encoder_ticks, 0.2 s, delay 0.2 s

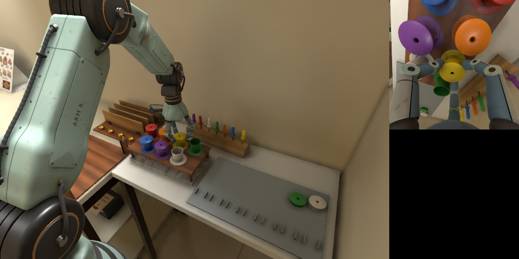R joints -20 31 98 -7 46 19, 466 168 116, -2 -5 -100, 99 11 -2, 43, tips 0 -30 146, 21 12 145, -29 17 146. Torso joints 275. Base. Camera 11 -340 644, 59 55 -60, 65 -76 -5
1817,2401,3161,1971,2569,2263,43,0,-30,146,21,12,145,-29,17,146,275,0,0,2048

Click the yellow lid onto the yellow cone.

1820,2390,3162,1975,2580,2256,54,0,-39,146,30,18,145,-35,20,147,275,0,0,2048
